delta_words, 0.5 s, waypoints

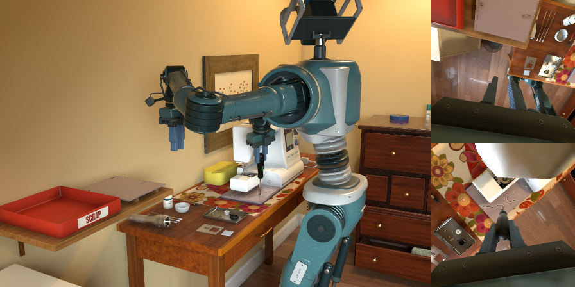R 174 432 1707, 2 96 27, 83 -16 54, 25. L -120 284 1294, 0 100 0, 51 0 86, 23. Base. Camera 1382, 0 21 98, 100 2 0

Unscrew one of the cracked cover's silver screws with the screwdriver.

R right 1 near 1 tipaway 1 cw 61 tipleft 17 close 25 L right 0
